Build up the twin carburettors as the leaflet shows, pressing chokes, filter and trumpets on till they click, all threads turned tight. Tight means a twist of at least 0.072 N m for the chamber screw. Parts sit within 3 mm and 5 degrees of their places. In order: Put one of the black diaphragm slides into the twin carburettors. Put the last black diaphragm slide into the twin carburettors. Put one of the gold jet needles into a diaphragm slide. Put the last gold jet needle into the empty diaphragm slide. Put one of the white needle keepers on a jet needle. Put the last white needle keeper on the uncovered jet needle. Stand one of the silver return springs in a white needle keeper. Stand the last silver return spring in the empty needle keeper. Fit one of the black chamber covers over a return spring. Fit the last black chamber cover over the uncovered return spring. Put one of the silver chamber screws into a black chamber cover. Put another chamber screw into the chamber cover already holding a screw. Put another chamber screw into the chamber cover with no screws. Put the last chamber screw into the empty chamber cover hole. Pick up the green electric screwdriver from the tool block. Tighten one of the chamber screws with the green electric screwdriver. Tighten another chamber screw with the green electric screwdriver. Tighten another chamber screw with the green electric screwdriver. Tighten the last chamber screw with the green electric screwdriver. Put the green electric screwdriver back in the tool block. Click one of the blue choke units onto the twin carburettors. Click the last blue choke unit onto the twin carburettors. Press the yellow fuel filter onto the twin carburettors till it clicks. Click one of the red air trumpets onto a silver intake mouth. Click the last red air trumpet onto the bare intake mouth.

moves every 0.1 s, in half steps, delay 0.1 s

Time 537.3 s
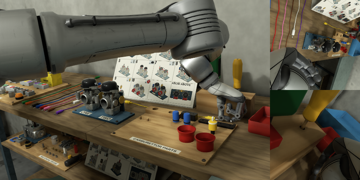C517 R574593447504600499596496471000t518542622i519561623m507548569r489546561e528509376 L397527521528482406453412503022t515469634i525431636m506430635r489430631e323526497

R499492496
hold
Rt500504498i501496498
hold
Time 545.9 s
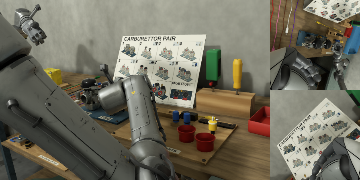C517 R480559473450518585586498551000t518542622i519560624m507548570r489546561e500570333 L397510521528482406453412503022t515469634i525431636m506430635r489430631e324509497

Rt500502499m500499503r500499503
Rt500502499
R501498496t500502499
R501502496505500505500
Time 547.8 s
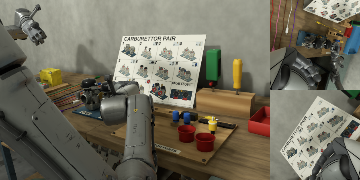C517 R479561472448500585585505552000t518542622i519560623m507547573r489545565e490576331 L397510521528482406453412503022t515469634i525431636m506430635r489430631e324509497

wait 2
R499504496t499503499
R501510496t499503499e490506500
R501512496t499503499
R500510498t499503499
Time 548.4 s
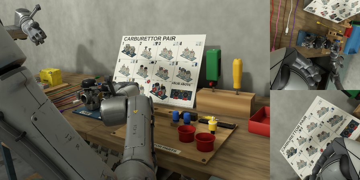C517 R479562472448500586585505552000t518542622i519560623m507547573r489545565e488577330 L397510521528482406453412503022t515469634i525431636m506430635r489430631e324509497

R500506498t499503499i500497499
Rt499503499
Rt499503499
Rt499503499
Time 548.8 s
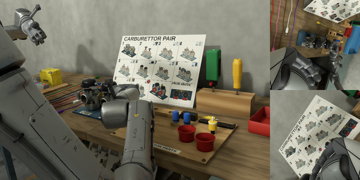C517 R479564472448500586585505552000t518542622i519560624m507547573r489545565e488577330 L397510521528482406453412503022t515469634i525431636m506430635r489430631e324509497

Rt499502499i500498499
R501498496t500501500i500499500
Rt500499500i500501500e492504502
R501498496
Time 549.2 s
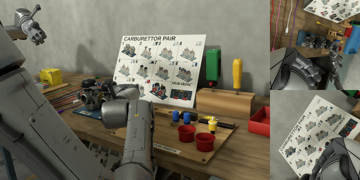C517 R479563471448500585585505552000t518542623i519560624m507547573r489545565e487578330 L397510521528482406453412503022t515469634i525431636m506430635r489430631e324509497

Rt500497500i500502500m500500501r500500501
Rt499496500i499503500m500500502r500499502
Rt499495500i499504500m500500502r500499504
Rm499500502r500499504
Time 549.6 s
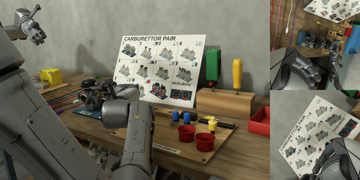C517 R480563471448500586585505552000t518539622i519563624m507547575r489544567e487578330 L397510521528482406453412503022t515469634i525431636m506430635r489430631e324509497

Rm499500502r500500503
Ri500501500m500500502r500500502
Rm500500502
Rm500500502
Rm500500502
R501496496m500500502
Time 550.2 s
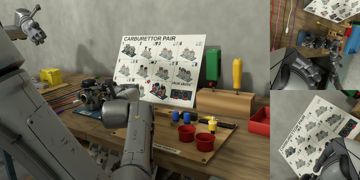C517 R480563471448500586585505552004t517536623i519566624m507547578r489543571e487578330 L397510521528482406453412503022t515469634i525431636m506430635r489430631e324509497

R507486486500500498500
R513476478497500497500
R511468479489496490500
R509462485484494483500
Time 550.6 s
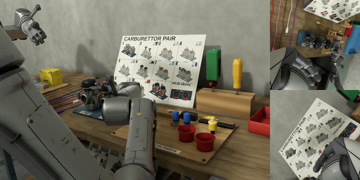C517 R481560468447505585585504552004t517536623i519566624m507547579r489543571e491576328 L397509521528482406453412503022t515469634i525431636m506430635r489430631e324509497

R509458487480492476500 L499498496
R510454489475490473500e570448518
R514454490475490473500e576438523
R516456490475490473500
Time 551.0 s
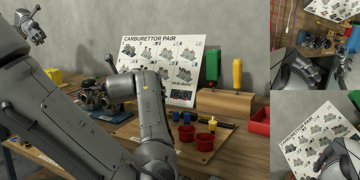C517 R483552466446529579582498557004t517536623i519566624m507547579r489543571e505565330 L397510521528482406453412503022t515469634i525431636m506430635r489430631e324509497

R520460491475490473500
R525462494475490473500
R528464497473492474500
R530466497473492474500
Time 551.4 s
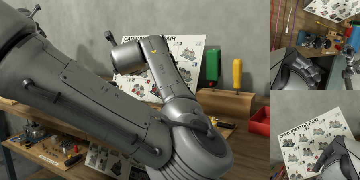C517 R489545465449554567577494563004t517536623i519566624m507547579r489543571e520548336 L397509521528482406453412503022t515469634i525431636m506430635r489430631e323509497

R531466499475490473500
R533468498475490473500
R533468498473490474500
R533468498473490474500
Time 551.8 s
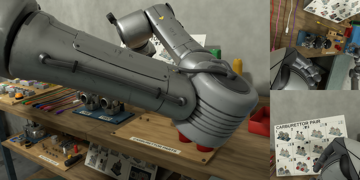C517 R495540464456572554572493569004t517536623i519566624m507547579r489543571e527534340 L397510521528482406453412503022t515469634i525431636m506430635r489430631e323509497

R533470500475490473500
R531472501475492473500
R533470500475492473500
R535470500475490473500
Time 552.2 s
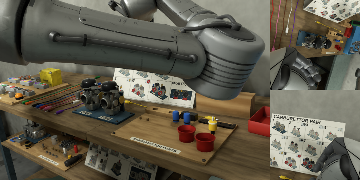C517 R504534464471590533565493576004t517536623i519566624m507547579r489543571e533515350 L397510521528482406453412503022t515469634i525431636m506430635r489430631e323509497

R539472501473490474500e502450543
R546474503473492474500
R555474507475492473500
R566476508475494475500
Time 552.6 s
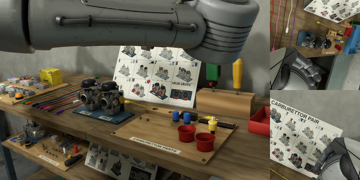C517 R515529464488598512559497581004t517536623i519566624m507547579r489543571e534504357 L397510521528482406453412503022t515469634i525431636m506430635r489430631e323509497

R581482513480496478500
R597488519486498483500
R606496521491500490500
R607502523497504497500
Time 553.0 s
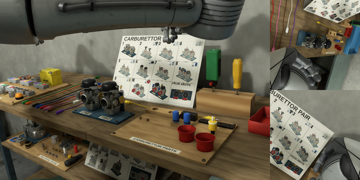C517 R535527468499600500557501582004t517536623i519566624m507547579r489543571e533497363 L397510521528482406453412503022t515469634i525431636m506430635r489430631e323509497

R607506525501506498500
R605508524503506497500
R600506523
R590506521502504500500
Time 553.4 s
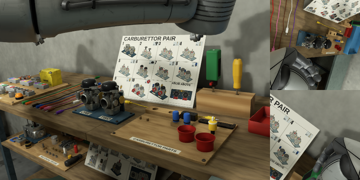C517 R557528473499600499559501581004t517536623i519566624m507547579r489543571e531496369 L397510521528482406453412503022t515469634i525431636m506430635r489430631e323509497

R568504516
R543504508503504497500
R521502501
hold
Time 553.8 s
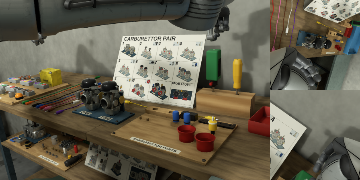C517 R568529476499600500561500579004t517536623i519566624m507547579r489543571e529494374 L397510521528482406453412503022t515469634i525431636m506430635r489430631e323509497

R500498498
hold
R500498498500500500500
Rt499496503i499505504m500500505
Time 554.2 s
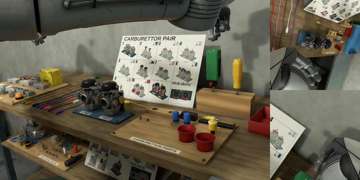C517 R568529476500600500561500579004t517536623i519566624m507547579r489543571e529494374 L397509521528482406453412503022t515469634i525431636m506430635r489430631e323509497

Rt496484510i499519511m499504522
Rt494467512i502535512m497527545
Rt493461507i508539506m496556548
Rt495469500i506523500m500560531
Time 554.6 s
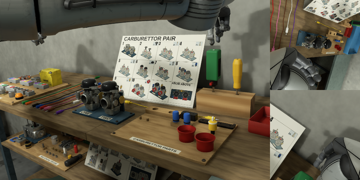C517 R568529476500600500561500579063t511506635i520601637m504571625r489543571e529494374 L397509521528482406453412503022t515469634i525431636m506430635r489430631e323509497

Ri505511498m503537509
Ri502503499m503517500
hold
hold
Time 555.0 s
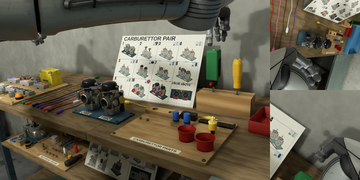C517 R568529476500600500561500579104t509490633i525610636m506610635r489543571e529494374 L397510521528482406453412503022t515469634i525431636m506430635r489430631e323509497

R497514497500496500500t501506501i500499500m500494501
R496532499500492500500t502510501i500496500m500490501
R496542499t502512501i500494499m500487500e494534508
R499546496t502511500i501495498m500489499
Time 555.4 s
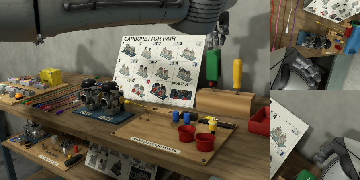C517 R568535477500600500558500581087t510499634i525604637m506602636r489543571e529498374 L397510521528482406453412503022t515469634i525431636m506430635r489430631e323509497

R499546496t502511500m500489500
R499546496502498500500t502511500i500496499m500490500
R499538496t501505500i500493500m500495500
R499530496500500500500t501504500i500490500m500495500
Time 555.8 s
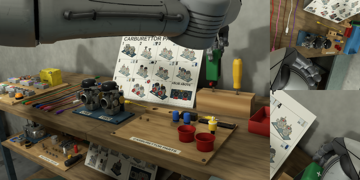C517 R568545476500600500557500582066t512512634i526597635m506590635r489543571e529504372 L397509521528482406453412503022t515469634i525431636m506430635r489430631e323509497

R500514498t501504500i500489500m500496500
Ri500494500
Rt500503500
Rt501516498i499492499m500492498r500500498
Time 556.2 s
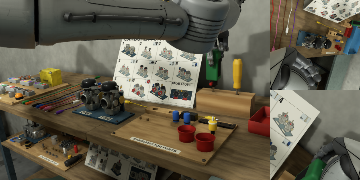C517 R568547477500600500558500582055t513515634i526587635m506586635r489543571e528505373 L397510521528482406453412503022t515469634i525431636m506430635r489430631e323509497

Rt500501500i500497500m501498500r500500501
R499498496t500501500i500495500m501496500r500500501
Rt499494501i501497501m500497501
Ri500496500
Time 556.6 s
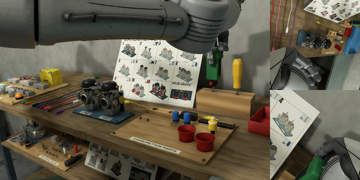C517 R568547477500600500558500582046t513519634i526581635m507581635r489543572e528505373 L397510521528482406453412503022t515469634i525431636m506430635r489430631e323509497

Ri500496500m500496500
Ri500495500m500495500
hold
Ri500495500m500501500
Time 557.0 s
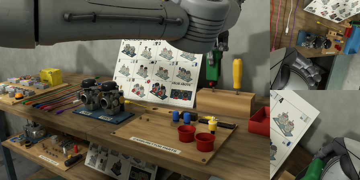C517 R568547477500600500558500582042t513518634i526576635m507576635r489543572e528505373 L397510521528482406453412503022t515469634i525431636m506430635r489430631e323509497

Ri500495500m500502500
Rt500503500i500499500m500499500
Rt501516497i499493498m500491498r500500498
Rt503534491i498485495m499483494r500500497
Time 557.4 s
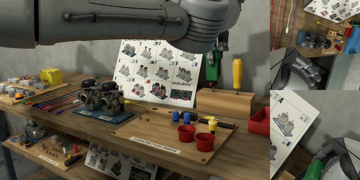C517 R568547477500600500558500582039t513520634i526574636m507575635r489543571e528505373 L397510521528482406453412503022t515469634i525431636m506430635r489430631e323509497

Rt506548481i497476491m499478490r500500497
Rt505548481i497475491m499478490r500500497
Rt506548480i497474491m499476490r500500497
Rt505548480r500500497
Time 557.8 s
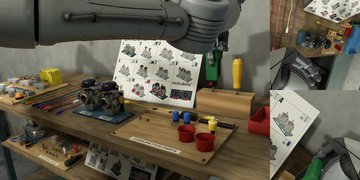C517 R568547477500600500558500582035t514522634i527573635m507574634r489544567e528505373 L397510521528482406453412503022t515469634i525431636m506430635r489430631e323509497

Rt505548480r500500497
Rt505548480r500501497
Rt506548480r500501497
R499494496t506548480r500501497
